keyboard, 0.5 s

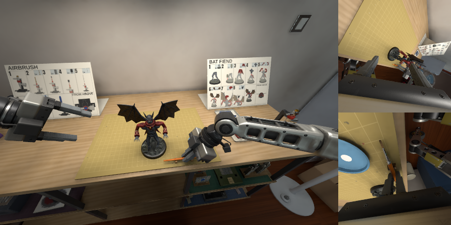R 65 427 228, -51 86 -6, 12 0 -99, 8. L -277 256 238, 59 71 39, 60 -71 38, 85. Base. Head 0 40. Camera 453, 0 64 76, 100 0 0

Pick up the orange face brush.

R> d21 r44 w31 k2 e2 j11 x7
